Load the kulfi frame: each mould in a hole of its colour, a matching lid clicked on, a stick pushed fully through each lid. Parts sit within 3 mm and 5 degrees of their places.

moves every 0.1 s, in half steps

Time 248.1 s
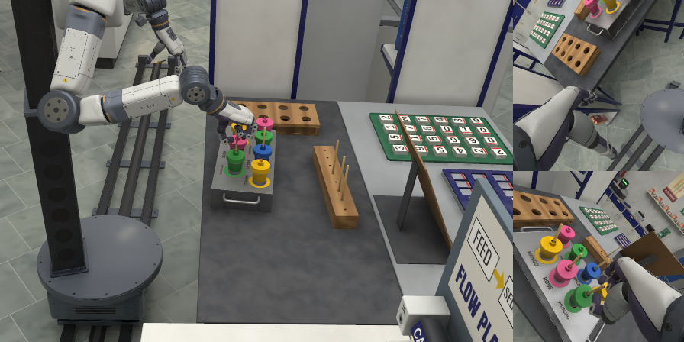C534 R503695570510599500592491539009t518530607i518564608m507544568r490541560l478540555e399671551 L439702687472596510409471528096t515512623i521394624m504394625r487393622l472396602e386671756

R502478499l501500503
R502456499m500500504r500500502l500500502
R506432498m500500502r500500502
R523426493500502500500
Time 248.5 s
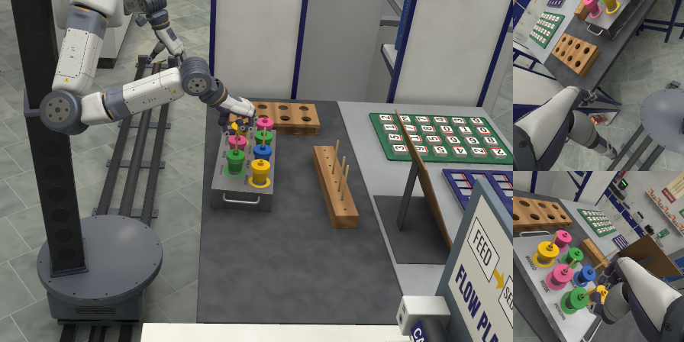C534 R504688569510599500592490539007t518531607i518563608m506544574r490540565l478539558e402670548 L439702687472596510409471528096t515512623i521394624m504394625r487393622l472396602e386671756

R552440484501506502500l501500501
R579468478501512502500
R596494473502514501500
R605510468502516499500
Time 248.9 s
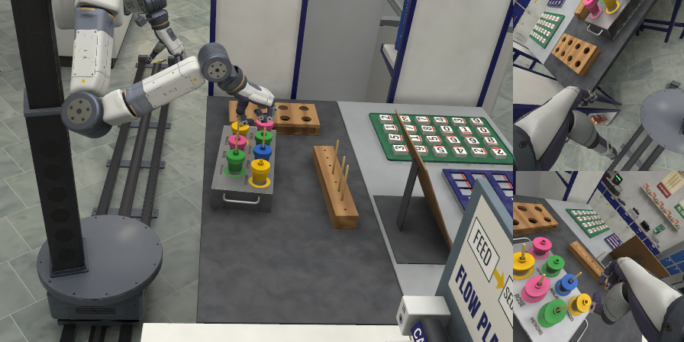C534 R517680565509600500594491533007t518531607i518563608m506544574r490540566l479539559e417667543 L439702687472596510409471528096t515512623i521394624m504394625r487393622l472396602e386671756

R605514468502516499500
R608516469500516500500
R608516469500516500500
R610516469500516500500e590488521
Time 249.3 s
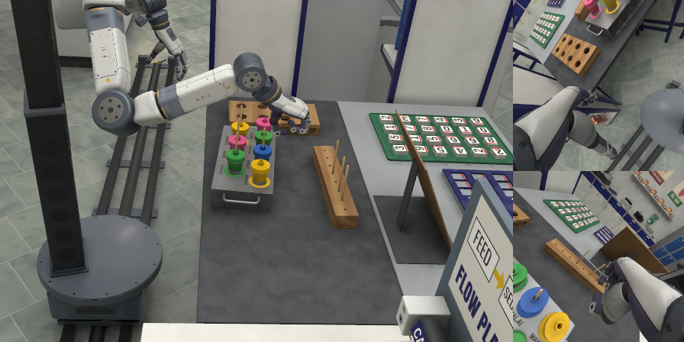C534 R538683559508600500597492523007t518531607i518563608m506544574r490540566l479539559e435664544 L439702687472596510409471528096t515512623i521394624m504394625r487393622l472396602e386671756

R608516469502516499500
R608518469502516499500
R608518469502516499500
R600516472500514500500
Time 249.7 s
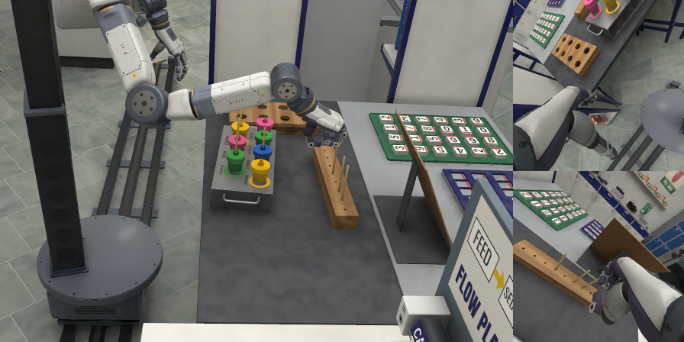C534 R560686553508600501599492512007t518531607i518563608m506544574r490540566l479539559e453660549 L439702687472596510409471528096t515512623i521394624m504394625r487393622l472396602e386671756

R587514476499512498500
R562516485499508498500
R532522494499504498500
R510520499
